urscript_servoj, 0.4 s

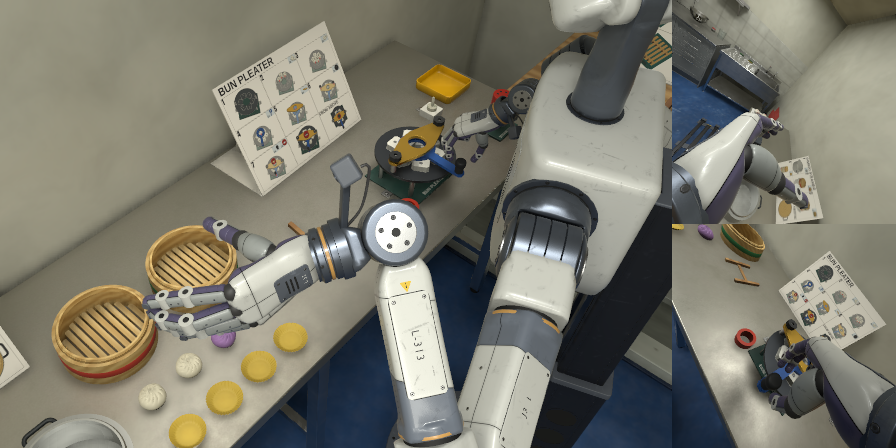R joints -54 22 39 128 59 -52 -30, 243 -424 148, 3 -3 -100, 98 18 2, 40, tips 15 19 124, 24 74 125, 6 74 125, -10 41 64, -21 39 59. L joints -1 74 45 140 36 -96 135, 438 474 667, 98 -4 -22, -3 -100 4, 96, tips 15 12 123, 21 -106 124, 4 -106 125, -13 -107 122, -28 -104 102. Torso joints 888. Base. Camera 158 839 1220, 20 -64 -74, -94 -35 4
servoj([-0.9348, 0.3883, 0.6792, 2.2285, 1.0342, -0.9092, -0.5250]) # right
rq_move(147) # right
set_thumb([0.015, 0.019, 0.124]) # right
set_index([0.024, 0.074, 0.125]) # right
set_middle([0.006, 0.074, 0.125]) # right
set_ring([-0.010, 0.041, 0.064]) # right
set_little([-0.021, 0.039, 0.059]) # right
servoj([-0.0200, 1.2890, 0.7906, 2.4432, 0.6230, -1.6774, 2.3484]) # left
rq_move(0) # left
set_thumb([0.015, 0.012, 0.123]) # left
set_index([0.021, -0.106, 0.124]) # left
set_middle([0.004, -0.106, 0.125]) # left
set_ring([-0.013, -0.107, 0.122]) # left
set_little([-0.028, -0.104, 0.102]) # left
set_torso([0.888])
set_base([0.000, 0.000, 0.0000])

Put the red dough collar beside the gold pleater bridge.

servoj([-0.7653, 0.2964, 0.4532, 2.3424, 0.5866, -0.9866, -0.4634]) # right
rq_move(69) # right
set_thumb([0.015, 0.004, 0.124]) # right
set_index([0.024, 0.089, 0.125]) # right
set_middle([0.006, 0.089, 0.125]) # right
set_ring([-0.010, 0.041, 0.065]) # right
set_little([-0.021, 0.039, 0.060]) # right
servoj([-0.0189, 1.2912, 0.7907, 2.4429, 0.6249, -1.6784, 2.3494]) # left
set_base([0.000, 0.000, -0.0002])
